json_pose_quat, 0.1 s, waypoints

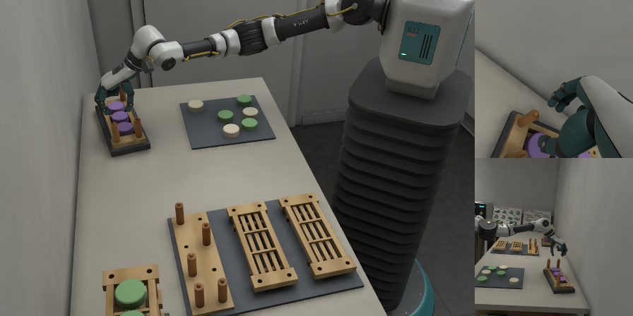R 427 -744 143, 4 -4 -100, 68 -74 6, 45, tips 15 17 124, 24 77 125, 6 77 125, -10 40 65, -22 39 57. Base. Camera 1356 127 912, -70 -36 -61, -46 89 1
{"arm": {"position": [0.427, -0.744, 0.143], "rotation": [0.027, 0.931, 0.363, 0.010], "gripper": 0.045, "thumb": [0.015, 0.017, 0.124], "index": [0.024, 0.077, 0.125], "middle": [0.006, 0.077, 0.125], "ring": [-0.010, 0.040, 0.065], "little": [-0.022, 0.039, 0.057]}, "base": [0.000, 0.000, 0.000]}

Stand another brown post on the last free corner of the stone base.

{"arm": {"position": [0.428, -0.744, 0.143], "rotation": [0.026, 0.931, 0.363, 0.010], "thumb": [0.014, 0.017, 0.125], "index": [0.023, 0.077, 0.125], "middle": [0.006, 0.077, 0.126], "ring": [-0.010, 0.040, 0.066], "little": [-0.022, 0.039, 0.059]}}
